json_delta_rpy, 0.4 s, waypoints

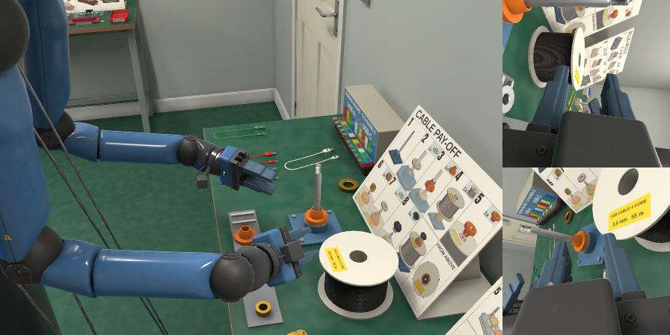R 513 -131 964, 71 62 -34, 21 -64 -74, 35. L 481 100 956, 80 -59 -14, 0 -24 97, 35. Base. Camera 325 -858 1630, 10 83 -54, 99 -14 -4

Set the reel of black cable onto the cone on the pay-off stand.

{"right": {"position": {"x": 23.4, "y": -66.2, "z": 2.9}, "rotation": {"roll": 21.4, "pitch": 6.0, "yaw": 3.0}}, "left": {"position": {"x": 18.4, "y": -44.1, "z": 6.4}, "rotation": {"roll": -6.9, "pitch": 0.2, "yaw": 0.2}}, "base": {"forward": -0.1, "left": 0.0, "turn_left": 0.0}}
